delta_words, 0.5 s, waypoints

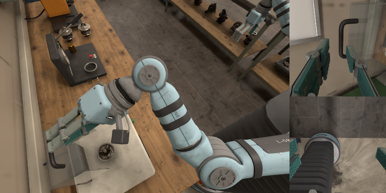R 592 493 716, 0 100 0, 89 0 46, 120. L -164 307 75, -78 48 -41, 42 88 22, 28. Camera 1620, 3 86 51, 100 -3 0

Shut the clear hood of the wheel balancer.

R right 0 L left 38 down 27 near 19 tipaway 0
